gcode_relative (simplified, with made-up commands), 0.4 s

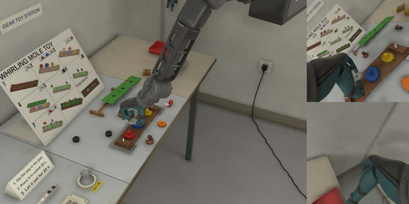R 560 25 200, -1 32 -95, 74 -64 -22, 72, tips 15 -12 123, 16 105 124, 6 44 75, -10 40 66. L 180 716 43, -2 12 -99, -99 -11 0, 16, tips 17 -23 107, 18 -63 109, 7 -44 63, -10 -43 56. Base. Camera -514 1403 862, 52 -61 -59, -75 -66 1

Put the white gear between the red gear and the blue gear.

T1 G91 G1 X0.0 Y0.0 Z0.0 A0.0 B0.0 C0.0 S71.9
T2 G91 G1 X1.2 Y-1.9 Z-19.7 A0.2 B0.0 C-1.0 S1.2
T2 M100 (index) 0.6 1.9 -1.1
T2 M100 (middle) 0.0 -0.9 -1.0
